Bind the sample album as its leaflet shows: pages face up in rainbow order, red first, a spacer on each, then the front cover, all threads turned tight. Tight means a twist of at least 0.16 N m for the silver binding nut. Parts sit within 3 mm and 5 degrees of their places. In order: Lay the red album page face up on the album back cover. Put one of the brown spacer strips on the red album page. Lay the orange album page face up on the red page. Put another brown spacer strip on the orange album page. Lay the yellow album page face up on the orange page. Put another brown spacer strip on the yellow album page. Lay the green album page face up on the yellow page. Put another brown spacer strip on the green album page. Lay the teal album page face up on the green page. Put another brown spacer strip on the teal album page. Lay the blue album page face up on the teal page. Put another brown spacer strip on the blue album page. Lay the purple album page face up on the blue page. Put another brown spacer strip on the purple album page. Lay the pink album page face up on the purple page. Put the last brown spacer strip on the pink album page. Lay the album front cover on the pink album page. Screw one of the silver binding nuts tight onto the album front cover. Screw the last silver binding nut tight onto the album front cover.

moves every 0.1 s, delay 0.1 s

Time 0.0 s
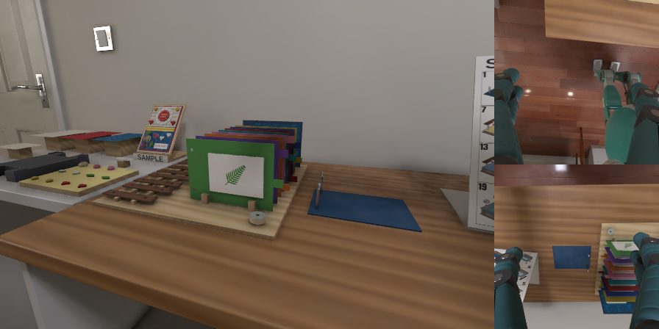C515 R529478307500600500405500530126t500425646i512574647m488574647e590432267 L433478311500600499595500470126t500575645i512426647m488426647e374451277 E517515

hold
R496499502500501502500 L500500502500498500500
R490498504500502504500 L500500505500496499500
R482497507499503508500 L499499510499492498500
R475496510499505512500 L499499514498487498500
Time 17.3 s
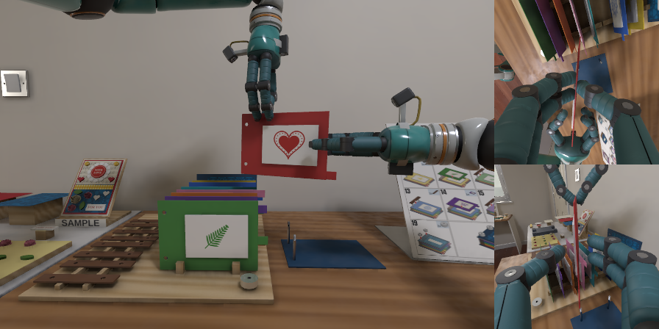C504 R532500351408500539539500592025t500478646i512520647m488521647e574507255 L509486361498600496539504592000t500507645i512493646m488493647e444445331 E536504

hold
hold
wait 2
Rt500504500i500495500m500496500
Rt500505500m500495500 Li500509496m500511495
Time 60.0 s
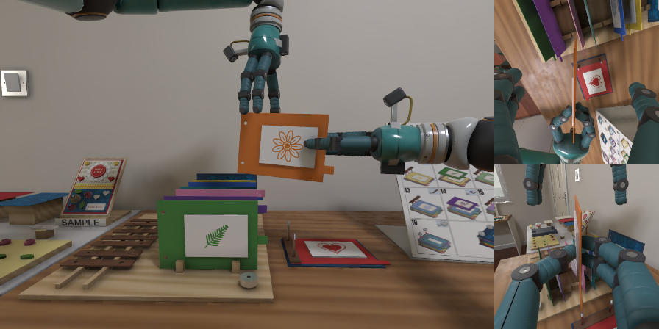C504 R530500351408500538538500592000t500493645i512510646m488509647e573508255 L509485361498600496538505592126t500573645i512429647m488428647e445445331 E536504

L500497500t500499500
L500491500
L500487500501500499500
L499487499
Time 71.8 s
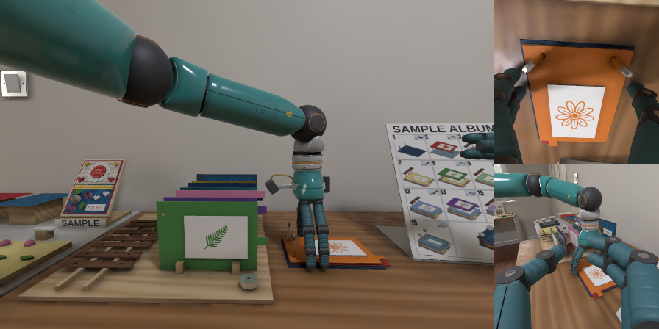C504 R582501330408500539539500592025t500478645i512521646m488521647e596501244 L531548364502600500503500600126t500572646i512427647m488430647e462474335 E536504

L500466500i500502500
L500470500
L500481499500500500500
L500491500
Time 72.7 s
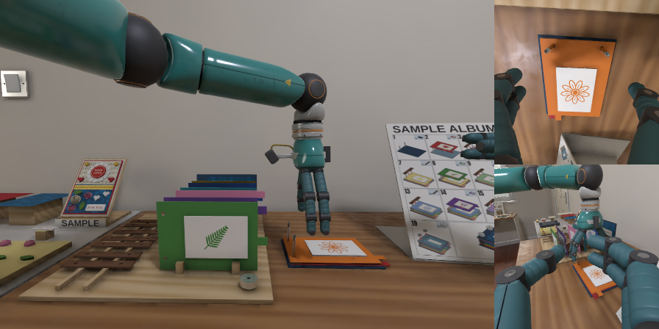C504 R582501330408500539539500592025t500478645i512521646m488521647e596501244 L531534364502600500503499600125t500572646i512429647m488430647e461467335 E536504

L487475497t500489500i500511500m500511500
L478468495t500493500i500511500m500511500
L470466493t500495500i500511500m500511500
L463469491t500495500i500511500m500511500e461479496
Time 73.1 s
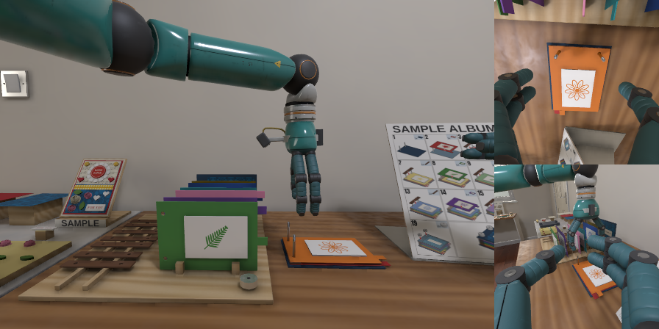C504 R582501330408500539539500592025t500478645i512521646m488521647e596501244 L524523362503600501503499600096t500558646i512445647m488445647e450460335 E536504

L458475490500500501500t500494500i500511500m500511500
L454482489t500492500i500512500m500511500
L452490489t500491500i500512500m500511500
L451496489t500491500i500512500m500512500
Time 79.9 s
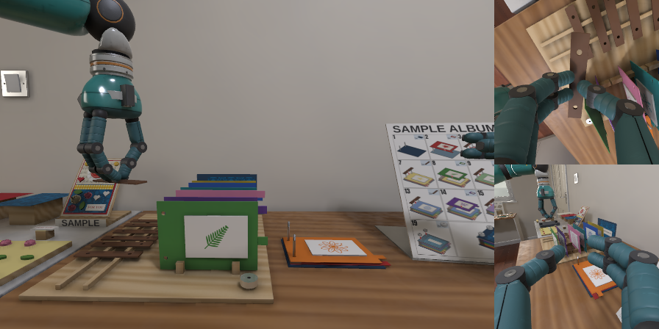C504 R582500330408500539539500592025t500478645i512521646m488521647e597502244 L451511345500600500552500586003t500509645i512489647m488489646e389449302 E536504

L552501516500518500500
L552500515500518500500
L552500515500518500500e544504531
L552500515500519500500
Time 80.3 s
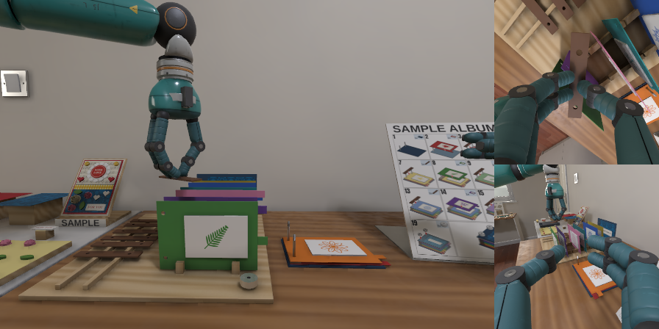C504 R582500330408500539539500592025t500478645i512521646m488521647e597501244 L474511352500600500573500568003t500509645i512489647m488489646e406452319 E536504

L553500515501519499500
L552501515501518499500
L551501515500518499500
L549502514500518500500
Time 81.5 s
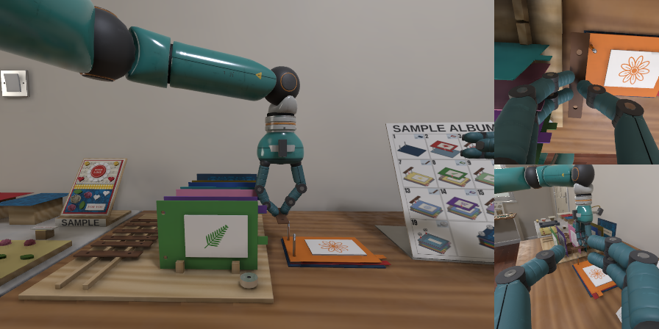C504 R582500330408500539539500592025t500478645i512521646m488521647e597502244 L517532364500600500600500497003t500509645i512489647m488489646e448465335 E536504

hold
hold
hold
L506501499502500501500
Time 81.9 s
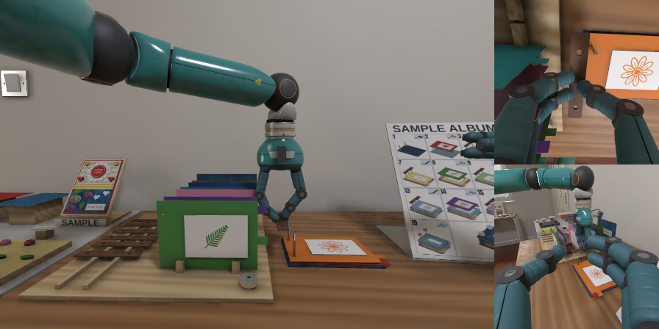C504 R582500330408500539539500592025t500478645i512521646m488521647e597502244 L517534364500600500600500496003t500509645i512489647m488489646e448466335 E536504

L512503498503499501500
L513504498503499501500
L510506498502499501500
L505507499
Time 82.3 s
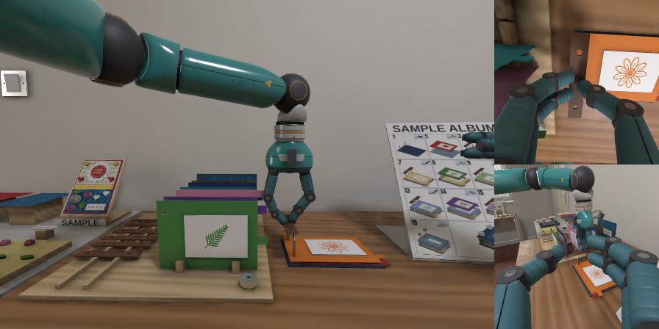C504 R582500330408500539539500592025t500478645i512521646m488521647e597502244 L522536364499600503600501497003t500509645i512489647m488489646e452467335 E536504

L502507500
L500506500
L500506500
L500506500
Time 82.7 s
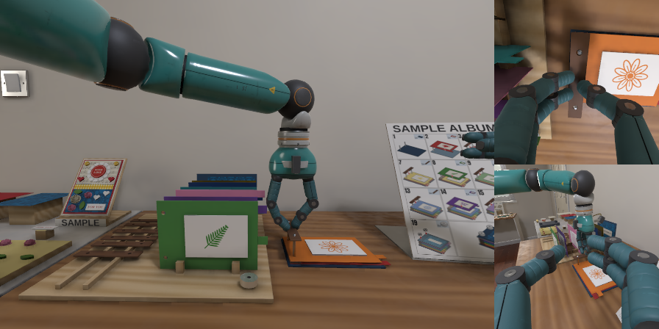C504 R582500330408500539539500592025t500478645i512521646m488521647e597502244 L522538364499600504600501497003t500509645i512489647m488489646e453468335 E536504

L500505500
L500503500
hold
hold
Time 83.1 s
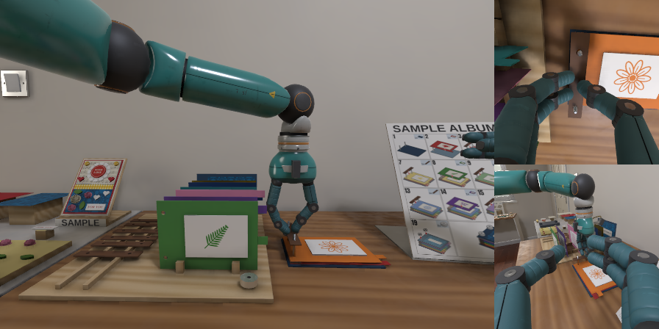C504 R582500330408500539539500592025t500478645i512521646m488521647e597502244 L522540364499600504600501497003t500509645i512489647m488489646e453469335 E536504

L500504500
L500508500
L500512500
L500514500
L500512500
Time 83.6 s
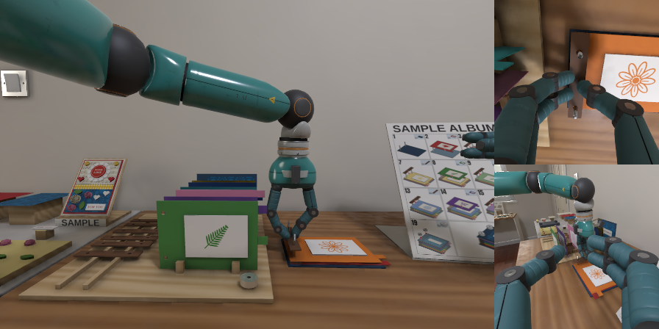C504 R582500330408500539539500592025t500478645i512521646m488521647e597502244 L522543364499600504600501497003t500509645i512489647m488489646e454471336 E536504

L500508500
hold
hold
hold
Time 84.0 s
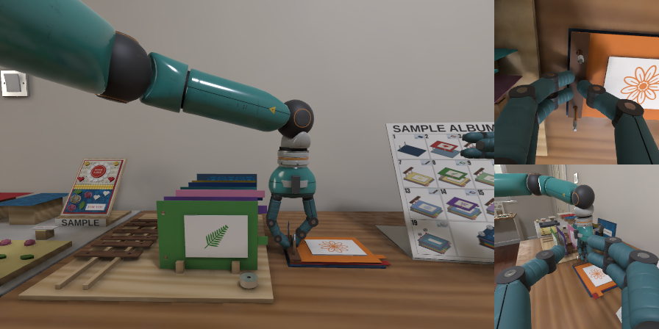C504 R582500330408500539539500592025t500478645i512521646m488521647e597502244 L522547364499600504600501497003t500509645i512489647m488489646e454473336 E536504

Lt500482490i500516493m500513494
Lt500491495i500508496m500507497
Lt500502499i500500499m500500499
Lt500506500i500496499m500497500
Lt500507501m500496501
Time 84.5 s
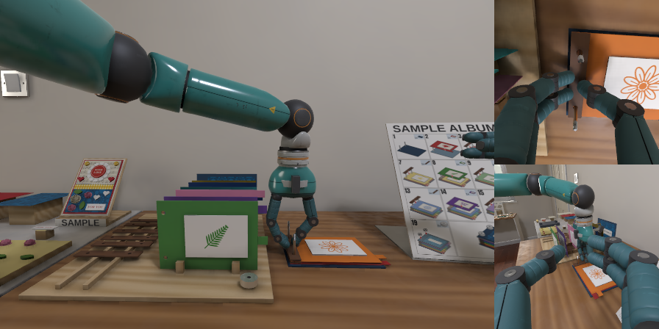C504 R582500330408500539539500592025t500478645i512521646m488521647e597502244 L522547364499600504600501497003t500510645i512490647m488489646e454473336 E536504

Lt500505501
L500496500
L500489500
L500478500
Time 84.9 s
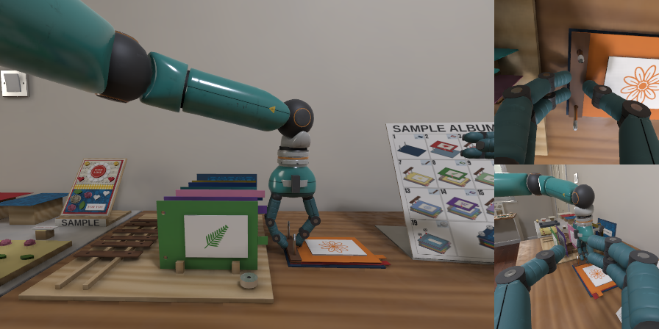C504 R582500330408500539539500592025t500478645i512521646m488521647e597502244 L522546364499600504600501497013t500516646i512486646m488486647e454472336 E536504

L500465500500499500500
L500460500500494500500t500499500
L499465500500488500500
L498471501499483500500
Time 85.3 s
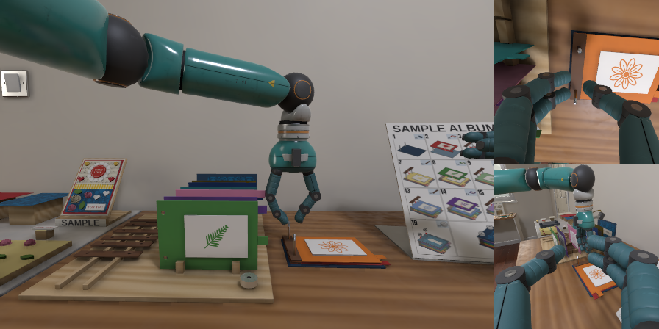C504 R582500330408500539539500592025t500478645i512521646m488521647e597502244 L522533364499600504600501501013t500516646i512486646m488485647e453466335 E536504

L497474502499481500500
L494478504499482500500
L491480507500482500500
L488482509500482499500
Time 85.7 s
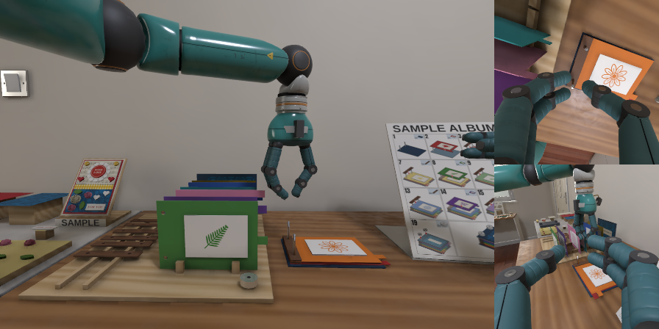C504 R582500330408500539539500592025t500478645i512521646m488521647e597502244 L521521365498600503596501528012t500515646i512486646m488485647e452461335 E536504

L486485510499482499500
L483488513499481500500e492490498
L481491515500481500500e490492498
L478493517500482500500
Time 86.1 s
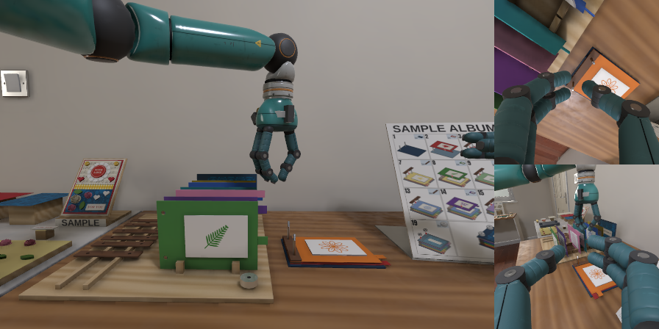C504 R583500330408500539539500592025t500478645i512521646m488521647e597501244 L514514370498600502582500557012t500515646i512486646m488485647e447457334 E536504

L475497519499482500500
L474497520500482499500
L474499520500482499500
R496499501 L474500520500482500500
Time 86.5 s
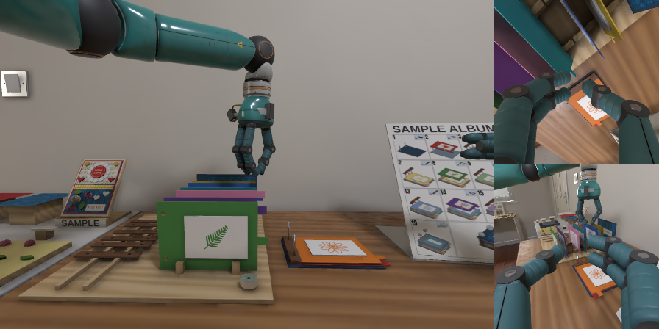C504 R582501330408500539539500592025t500478645i512521646m488521647e596501244 L504513377499600501566500575012t500515646i512486646m488485647e443457334 E536504

R490500504 L474500520500482500500
R480500509 L474500520500481500500
R469500513 L473500519499481500500
R462500516 L474501519499482499500
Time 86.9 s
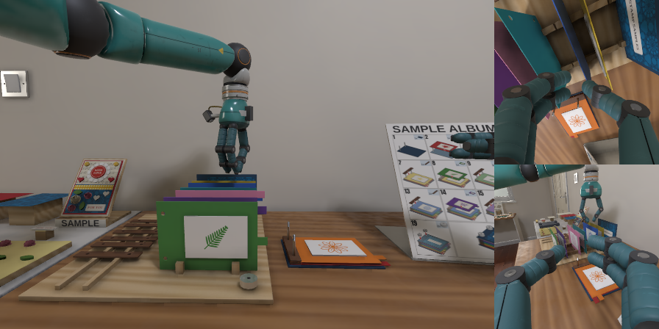C504 R576501333408500539539500592025t500478645i512521646m488521647e593505245 L491512387499600501539500592012t500515646i512486646m488485647e439458333 E536504

R460500517e486510506 L474501520500482499500
R460499516e486507507 L476502518500482500500
R461499516e484506508 L479504516500483500500
R466499514 L486508511500487500500
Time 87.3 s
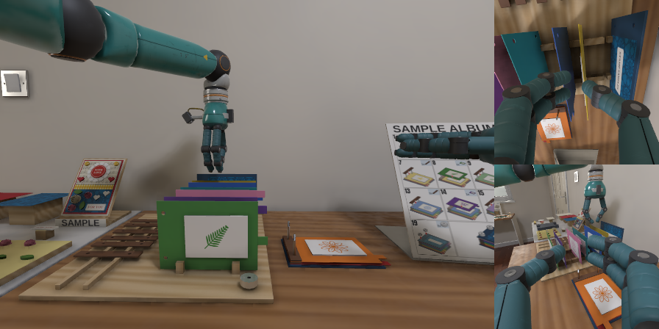C504 R561500339408500539539500592025t500478645i512521646m488521647e588508247 L482513395500600500516500599012t500515646i512486646m488485647e438459333 E536504

R476501510 L493512505500492500500
R487500506 L499509501
R495500502
L501501500
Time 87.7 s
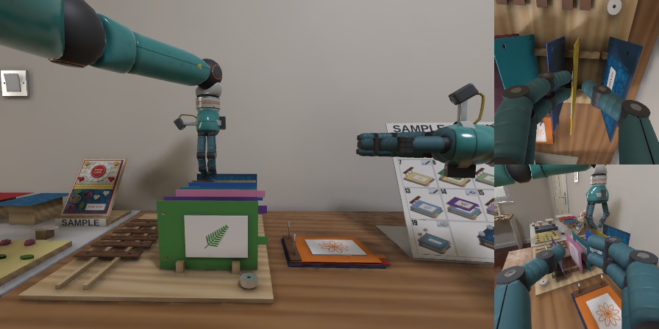C504 R550500344408500539539500592025t500478645i512521646m488521647e583509250 L478517398500600500502500600012t500515646i512486646m488485647e438460334 E536504

hold
hold
L499506499
L499511498
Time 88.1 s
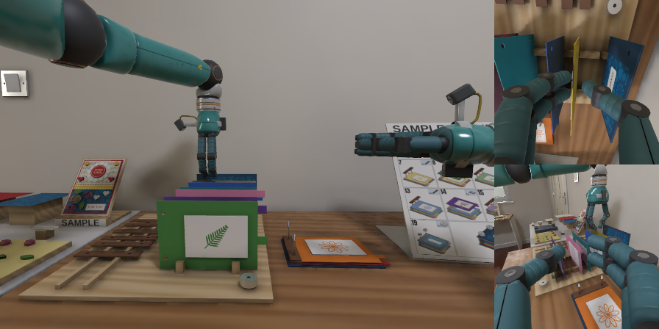C504 R549500344408500539539500592025t500478645i512521646m488521647e583509250 L478517398500600500503500600012t500515646i512486646m488485647e438461334 E536504

L499513498
L499511499
L500507500
L500502500
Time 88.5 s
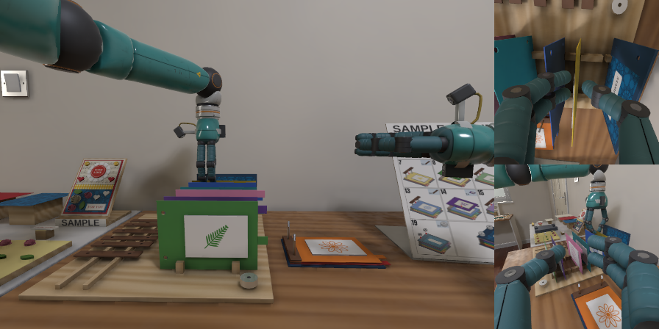C504 R549500344408500539539500592025t500478645i512521646m488521647e583509250 L477522397500600500503500600012t500515646i512486646m488485647e437462334 E536504

hold
Li500500501
Lt500496500i500503501m500505500
Lt500495500i500504500m500506500
Lt500495500i500506500m500506500
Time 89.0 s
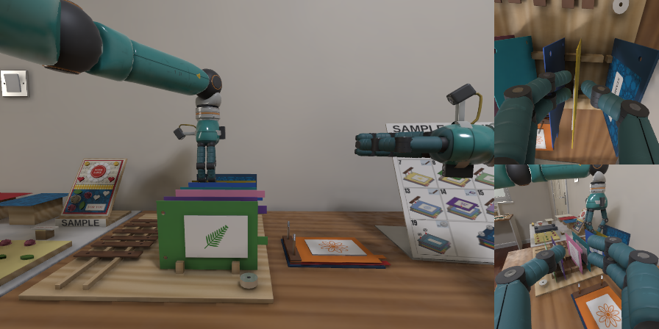C504 R549500344408500539539500592025t500478645i512521646m488521647e583509250 L477522397500600499503501600009t500513646i512487647m488488647e437463334 E536504

Lt500495500i500506500m500506500
L500500500t500495500i500505500m500506500
L500495500t500499499i500501499m500502499
L500488501t500495497i500503498m500504497
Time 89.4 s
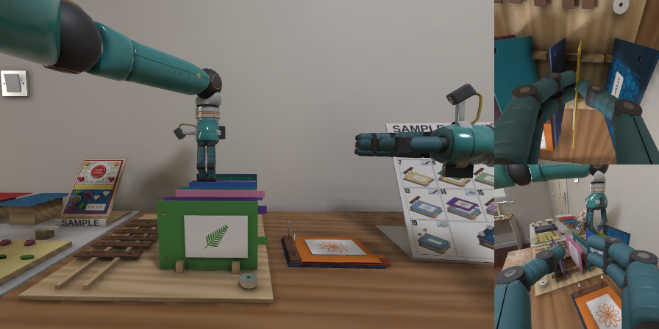C504 R549500344408500539539500592025t500478645i512521646m488521647e583509250 L477522397500600499503501600000t500509646i512492647m488493648e437463334 E536504

L500479501t500490495i500506497m500508496
L500472499t500487494i500508496m500510495
L500463499
L500455500i500509497
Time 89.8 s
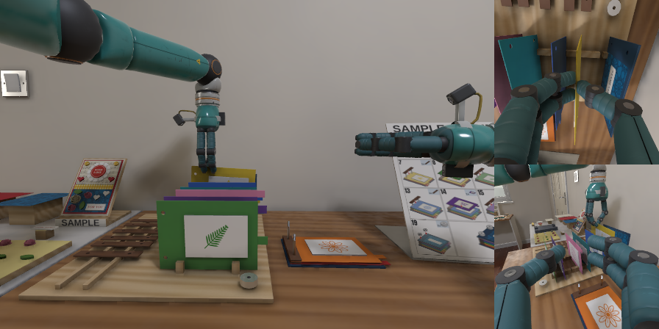C504 R549500344408500539539500592025t500478645i512521646m488521647e583509250 L477512397500600500503500600000t500507645i512493646m488493646e437459333 E536504

L501452500
L501453498
L505459494500503500500
L509469489499507501500
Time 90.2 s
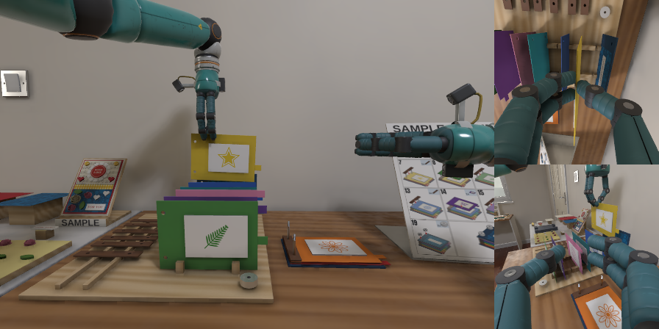C504 R549500344408500539539500592025t500478645i512521646m488521647e583509250 L478491396500600500503500600000t500507645i512493646m488494646e442451332 E536504

L518483480499509501500e499487496
L527494471499509500500e490493497
L530500465499509500500
L532501463499510500500
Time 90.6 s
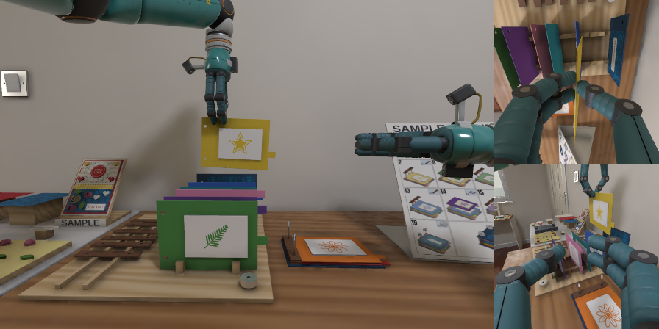C504 R549500344408500539539500592025t500478645i512521646m488521647e583509250 L487485386499600499516501599000t500507645i512493646m488494646e442446331 E536504

L533501463498510500500
R500500501 L533501463498510500500
R495500502 L532502465498509500500
R488500504 L529501468499508500500
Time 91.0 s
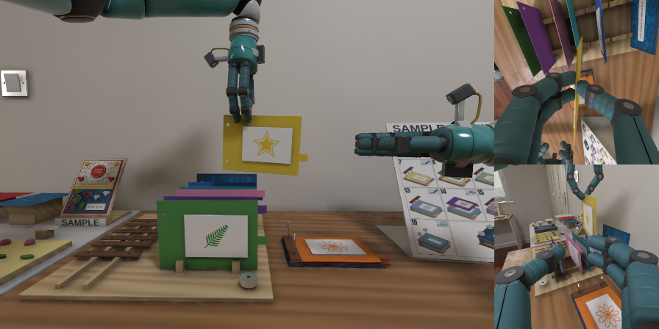C504 R549500344408500539539500592025t500478645i512521646m488521647e583509250 L501485370498600498531503595000t500507645i512493646m488494646e441446331 E536504

R479500509 L521501477499506500500
R472500513 L512500486499504500500
R469500513 L505500494
R472500511 L502500498
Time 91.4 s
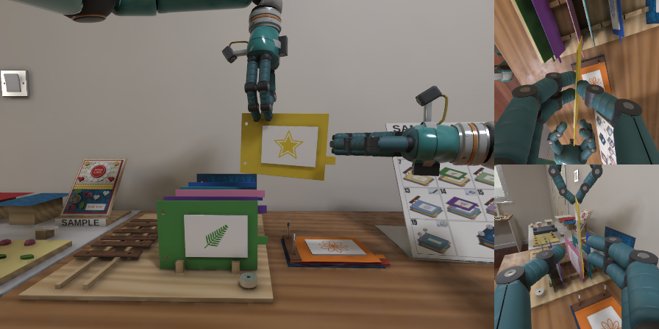C504 R539500349408500539539500592025t500478645i512521646m488521647e578508253 L509486361498600497538504592000t500507645i512493646m488494646e444446331 E536504

R479500509
R487500506
R494500503
hold
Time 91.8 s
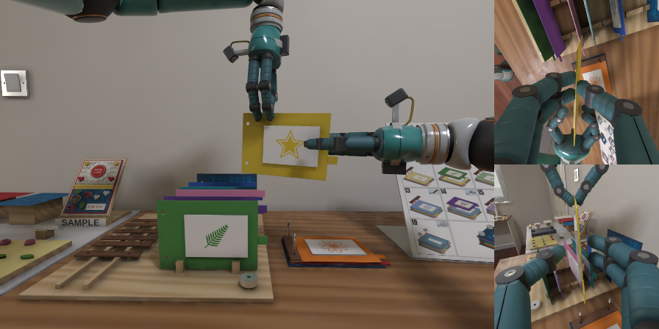C504 R531500352408500539539500592025t500478645i512521646m488521647e573507256 L509486361498600496538504592000t500507645i512493646m488494646e445446331 E536504

hold
Rt500504500i500497500m500496500
Rt500505500i500496500m500495500
Rt500505500m500495500
Rt500505500i500496500m500495500
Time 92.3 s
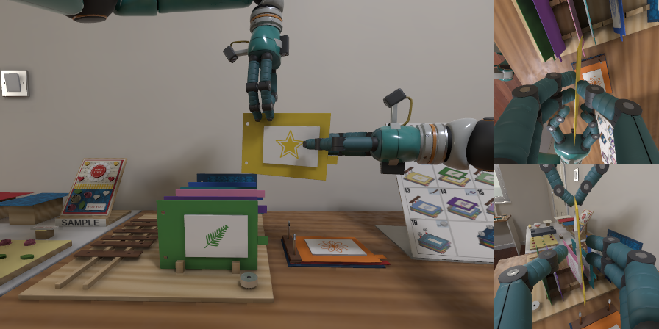C504 R531500352408500539539500592018t500482645i512518646m488517647e573507256 L509486361498600496538504592000t500507645i512493646m488494646e445446331 E536504

Rt500505500i500496500m500495500
Rt500505500i500496500m500495500
Rt500505500i500496500m500495500
Rt500505500i500496500m500495500
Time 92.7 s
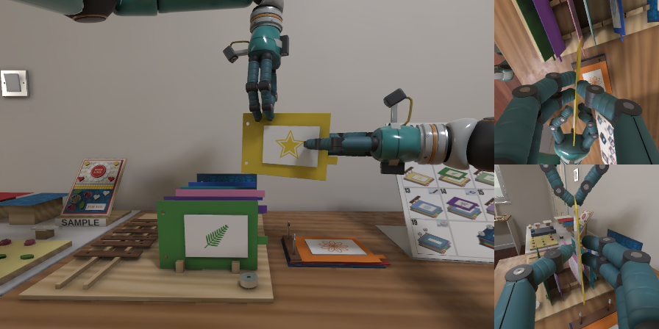C504 R531500352408500539539500592008t500488645i512514646m488512647e573507256 L509486361498600496538504592000t500507645i512493646m488494646e445446331 E536504

Rt500505500i500496500m500495500
Rt500503500i500496500m500499499
Rt500499499i500496500
Rt500502499i500501500m500497499 L500500500
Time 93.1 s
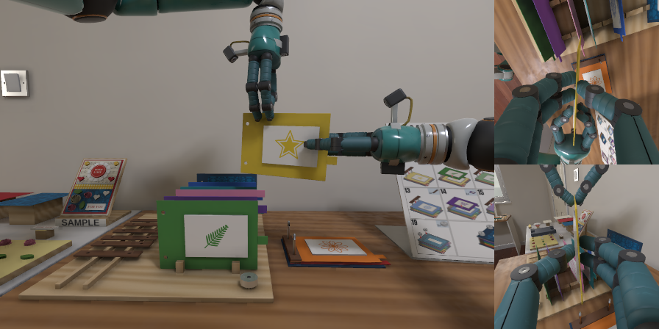C504 R531500352408500539539500592002t500491646i512510647m488510647e573507256 L509486361498600496538504592000t500507645i512493646m488493646e445446331 E536504

Rt500507497i500498499m500493498
Rt500512495i500494497m500490497
Rt500514494i500491496m500489496
Ri500491496m500489495 Lt500489495i500509495
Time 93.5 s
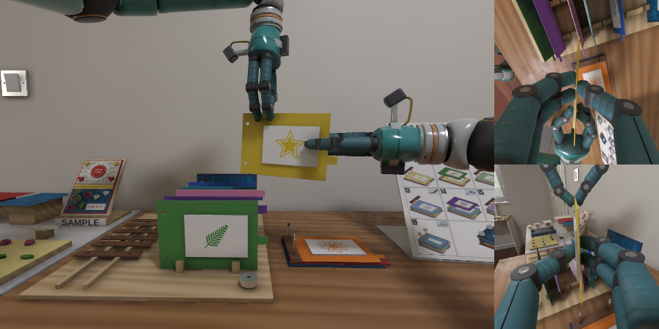C504 R531500352408500539539500592000t500492645i512509646m488509647e573507256 L509486361498600496538504592000t500507645i512493646m488494646e445446331 E536504

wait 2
Lt500494497i500505498m500505498
Lt500500499i500500501m500500501
Lt500502500i500499500m500498500
Lt500502500i500498500m500497500
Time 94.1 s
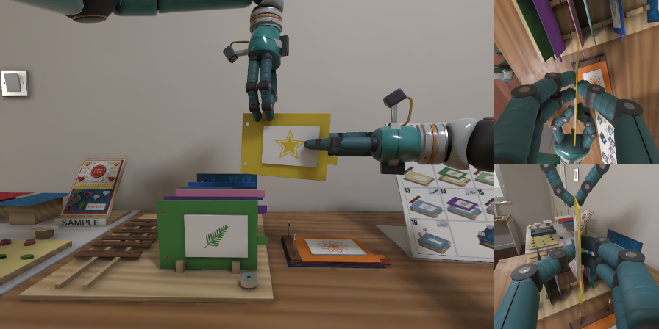C504 R531500352408500539539500592000t500492645i512509646m488509647e573507256 L509486361498600496538504592000t500508645i512492647m488493647e445446331 E536504

Lt500503500i500496500m500496500
Lt500508500i500492500m500492500
Lt500516500i500484500m500485500
Lt500522500i500478500m500478500
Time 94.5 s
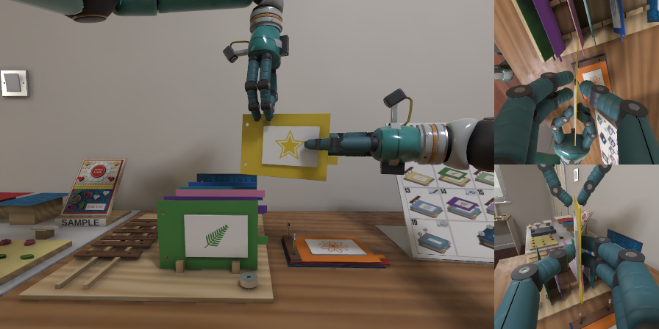C504 R531500352408500539539500592000t500492645i512509646m488509647e573507256 L509486361498600496538504592011t500515645i512487646m488487647e445446331 E536504

Lt500525500i500474500m500474500
Lt500526500i500473500m500472500
Lt500527500i500472500m500472500
Lt500527500i500472500m500473500
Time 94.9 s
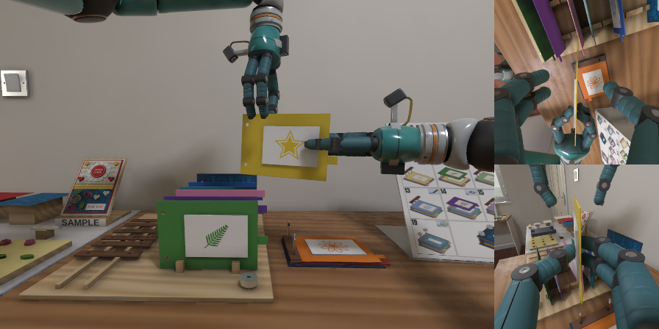C504 R531500352408500539539500592000t500492645i512509646m488509647e573507256 L509486361498600496538504592072t500545646i512456647m488456647e445446331 E536504

Lt500521500i500477499m500480499
Lt500512500i500486499m500486499
Lt500508499
hold
